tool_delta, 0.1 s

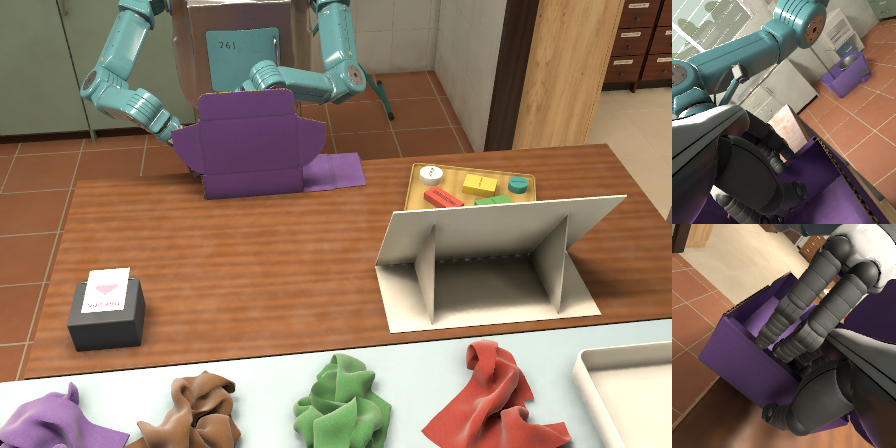R -319 987 1403, 4 100 1, 99 -4 11, 20, tips 15 30 124, 21 64 125, 4 65 125. L -301 941 1455, -21 98 -5, 97 21 13, 25, tips 15 -27 124, 21 -70 126, 4 -64 125. Base. Camera 1866, 0 63 77, 100 0 0

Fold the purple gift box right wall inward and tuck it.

R497500501500500500501t500500500i500501500m501500500 L500507519495502500501t500500500i499515496m500484505
